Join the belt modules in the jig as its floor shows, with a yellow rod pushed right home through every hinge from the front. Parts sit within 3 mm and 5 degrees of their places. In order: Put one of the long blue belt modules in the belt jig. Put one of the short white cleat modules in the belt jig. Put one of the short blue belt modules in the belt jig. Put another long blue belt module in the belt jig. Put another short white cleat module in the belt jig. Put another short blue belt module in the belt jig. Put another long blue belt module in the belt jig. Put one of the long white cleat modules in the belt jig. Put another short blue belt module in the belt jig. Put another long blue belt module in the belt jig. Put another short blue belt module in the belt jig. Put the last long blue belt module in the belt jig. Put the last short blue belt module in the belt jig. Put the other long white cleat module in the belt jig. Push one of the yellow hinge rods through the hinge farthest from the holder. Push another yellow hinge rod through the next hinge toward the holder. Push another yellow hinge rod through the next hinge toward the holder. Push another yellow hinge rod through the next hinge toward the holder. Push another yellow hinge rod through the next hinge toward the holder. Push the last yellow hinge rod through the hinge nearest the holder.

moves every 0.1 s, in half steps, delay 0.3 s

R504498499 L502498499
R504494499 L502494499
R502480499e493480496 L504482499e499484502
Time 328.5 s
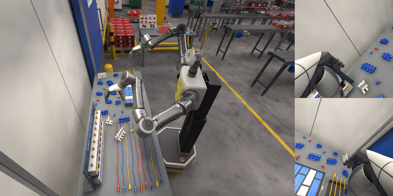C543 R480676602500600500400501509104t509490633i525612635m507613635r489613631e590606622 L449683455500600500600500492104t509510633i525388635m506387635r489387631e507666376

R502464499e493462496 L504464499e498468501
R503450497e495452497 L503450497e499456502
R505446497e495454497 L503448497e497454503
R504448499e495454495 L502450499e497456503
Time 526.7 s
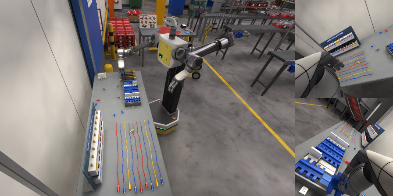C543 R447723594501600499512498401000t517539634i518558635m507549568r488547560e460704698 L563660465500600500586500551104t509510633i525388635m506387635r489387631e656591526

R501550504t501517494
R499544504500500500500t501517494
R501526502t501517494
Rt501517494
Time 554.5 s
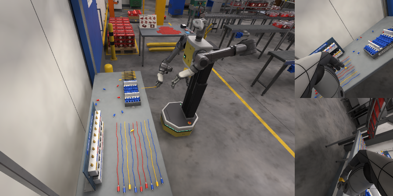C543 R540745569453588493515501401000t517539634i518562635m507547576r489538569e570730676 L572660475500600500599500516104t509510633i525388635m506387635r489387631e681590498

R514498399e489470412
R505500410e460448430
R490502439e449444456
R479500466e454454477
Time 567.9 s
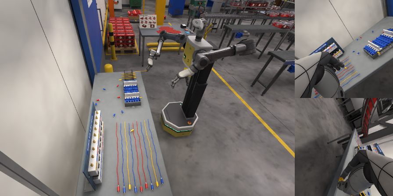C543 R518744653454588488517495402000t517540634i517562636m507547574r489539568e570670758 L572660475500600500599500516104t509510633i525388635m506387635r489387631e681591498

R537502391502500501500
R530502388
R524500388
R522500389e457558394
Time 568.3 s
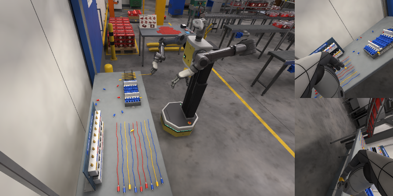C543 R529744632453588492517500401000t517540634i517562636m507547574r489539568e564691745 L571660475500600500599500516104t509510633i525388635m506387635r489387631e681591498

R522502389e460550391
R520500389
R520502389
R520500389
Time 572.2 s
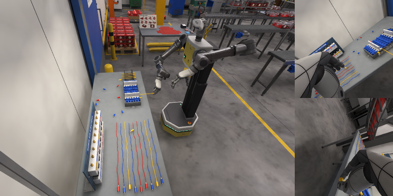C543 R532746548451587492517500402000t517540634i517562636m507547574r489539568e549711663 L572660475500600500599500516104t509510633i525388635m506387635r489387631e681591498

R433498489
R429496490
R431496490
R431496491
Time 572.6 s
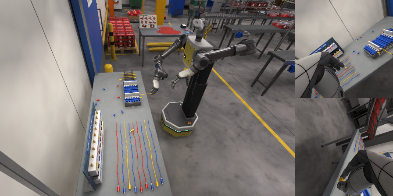C543 R522747546452587492517500402000t517540634i517562636m507547574r489539568e545706661 L572660475500600500599500516104t509510633i525388635m506387635r489387631e681591498

R433496491
R442496493
R455498493
R468498496
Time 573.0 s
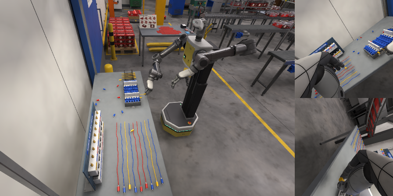C543 R506747544452587492517500401000t517540634i517562636m507547574r489539568e541699657 L572660475500600500599500516104t509510633i525388635m506387635r489387631e681590498

R481498499
R490496503
R499496502
hold
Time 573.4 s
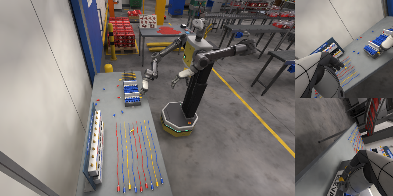C543 R497747542452587492517500402000t517540634i517562636m507547574r489539568e540696654 L572660475500600500599500516104t509510633i525388635m506387635r489387631e681590498

hold
Rt502512496i502487496r500499501
R499498502t501504499i501496499
Rt500499500i500501500r500501500
R499498502r500501499
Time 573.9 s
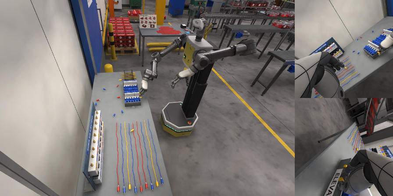C543 R496746542452587492517500402000t517540634i517562636m507547574r489539568e540696654 L572660475500600500599500516104t509510633i525388635m506387635r489387631e681591498

Rt500499500
R499494502t500498500i500500499
R499482504t499496500i499502499
R499470513t499493500i499505499m500500502r500501501e486482510
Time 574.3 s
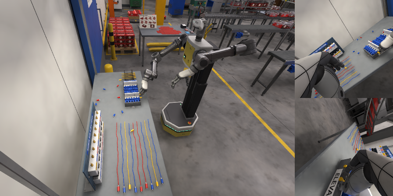C543 R496746542452587492517500402001t517539634i517565636m507547574r489539568e540695654 L572660475500600500599500516104t509510633i525388635m506387635r489387631e681591498

R504472532498500501500t499492501m500499503r500503502
R511482555496500499500t499496500i499503500m500499504r500503503
R512490582493500498500t500499500m499500502r500503502
R508494599491500496500t500501500i500500501m499500502
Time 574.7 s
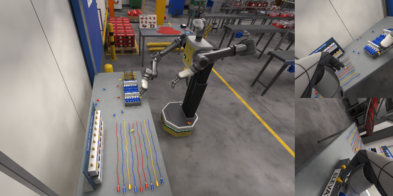C543 R496743543451587491517500401007t516534634i517568635m507547575r489539568e538694658 L572661475500600500599500516104t509510633i525388635m506387635r489387631e681591498

R500498608491500496500m500501502r500501501
R492500610491500496500i500499500
R484500610491500496500m500501502
R480500609491500496500
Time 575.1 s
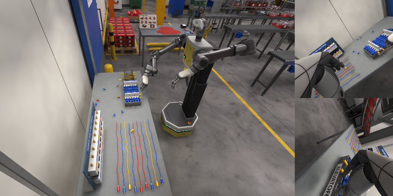C543 R498741561453587487517494402010t516532634i516570636m507546578r489543571e538698679 L572660475500600500599500516104t509510633i525388635m506387635r489387631e681591498

R480500609491500498500
R480498609491500498500
R480498609491500496500
R477498608491500496500
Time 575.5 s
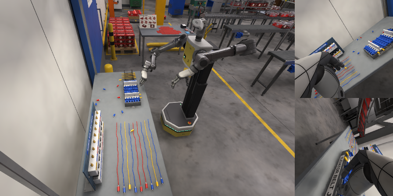C543 R494741583454587481517487402010t516532634i516569635m507547580r489543571e541697703 L572660475500600500599500516104t509510633i525388635m506387635r489387631e681591498

R477498608491500496500
R479498607491500498500
R479500607491500498500
R480500605491500496500
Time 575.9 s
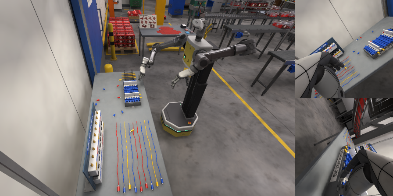C543 R489741606456586475517480403010t516532634i516569635m507547580r489543571e545688723 L572660475500600500599500516104t509510633i525388635m506387635r489387631e681591498

R477500601491500498500e502414547
R478500595493502498500e522464542
R475500585493500498500e537518536
R470502581493498498500
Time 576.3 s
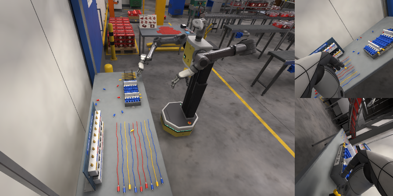C543 R485741628457584468516473405010t516532634i516569635m507547580r489543571e547672737 L572660475500600500599500516104t509510633i525388635m506387635r489387631e681591498

R467504561493498498500
R466504534
R474504511
R488502503
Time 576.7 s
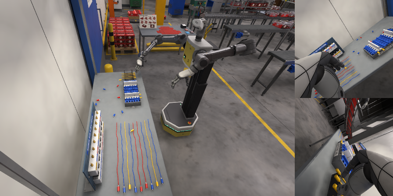C543 R478741646457583464516467407010t516532634i516569635m507547580r489543571e555678743 L572660475500600500599500516104t509510633i525388635m506387635r489387631e681591498

R500500500500502500500
hold
hold
Re503514495
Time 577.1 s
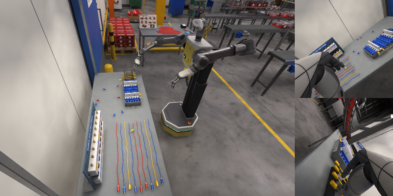C543 R474742648458583462516466407010t516532634i516569635m507547580r489543571e554681741 L571660475500600500599500516104t509510633i525388635m506387635r489387631e681591498

Re514542492
Re525564487
Re528572480
Re528574474
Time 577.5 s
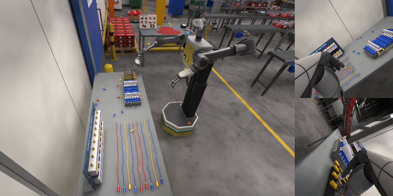C543 R474742648458583463516466407010t516532634i516569635m507547580r489543571e556684741 L572660475500600500599500516104t509510633i525388635m506387635r489387631e681591498

Re526576466
Re528578457
Re521562461
hold
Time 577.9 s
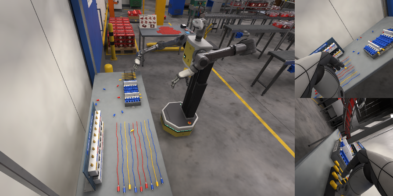C543 R474742648458583462516466407010t516532634i516569635m507547580r489543571e562700736 L572660475500600500599500516104t509510633i525388635m506387635r489387631e681590498

hold
hold
hold
R502512501
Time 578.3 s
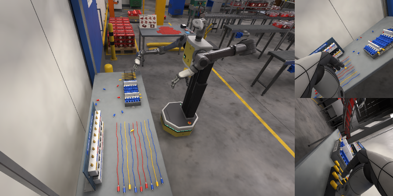C543 R474742648458583463516466407010t516532634i516569635m507547580r489543571e565708731 L572660475500600500599500516104t509510633i525388635m506387635r489387631e681591498

R504526501500498500500
R506530500
R504524499
R502514501
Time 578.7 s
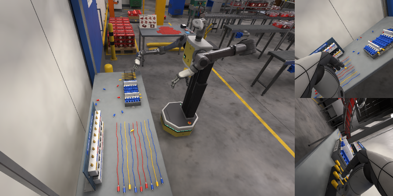C543 R474745648458583462516466407010t516532634i516569635m507547580r489543571e566709731 L572660475500600500599500516104t509510633i525388635m506387635r489387631e681591498

R502504501
hold
hold
hold
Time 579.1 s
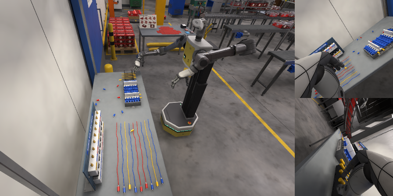C543 R474749648458583462516466407010t516532634i516569635m507547580r489543571e566710730 L572660475500600500599500516104t509510633i525388635m506387635r489387631e681591498

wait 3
R502500499t500503500i500497500
R502502499t501504500i501495500
Rt501504500
Rt501504500i501495500
R502498501t501504500i500495500
Rt500502500i500497500
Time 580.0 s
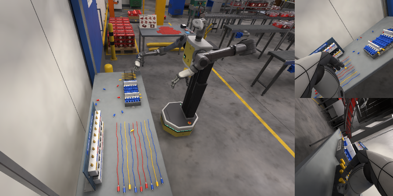C543 R474749648458583462516466407004t516536634i517565635m507547580r489543571e566710729 L572660475500600500599500516104t509510633i525388635m506387635r489387631e681591498

Rt500505498i500494498m500500499r500500499
Rt501512496i502488495m500500496r500500497
Rt502517494i503484493
Rt501516494m500500497r500500497
